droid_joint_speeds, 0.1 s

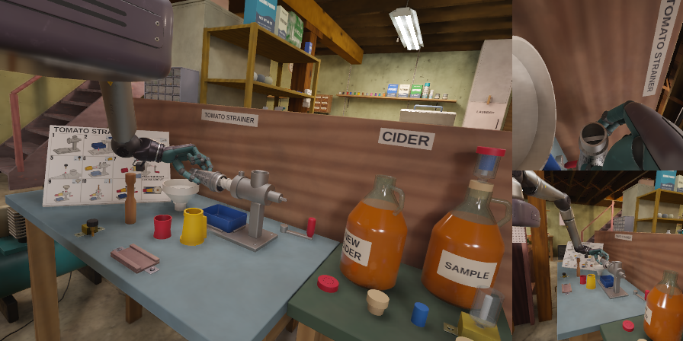R joints -55 93 -7 59 102 -76 -74, 568 253 900, 27 -76 -58, 90 -1 43, 32, tips 16 19 124, 24 65 125, 7 68 125, -10 43 56, -22 42 51. Torso joints 901. Camera -37 -335 1110, 82 53 -21, 56 -82 9

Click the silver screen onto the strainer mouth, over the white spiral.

[0.02, 0.02, -0.07, 0.18, -0.07, -0.06, 0.00, 0.82, 0.000, 0.000, 0.000, 0.000, 0.000, 0.000, 0.000, 0.000, 0.000, 0.000, 0.000, 0.000, 0.000, 0.000, 0.000, 0.000]
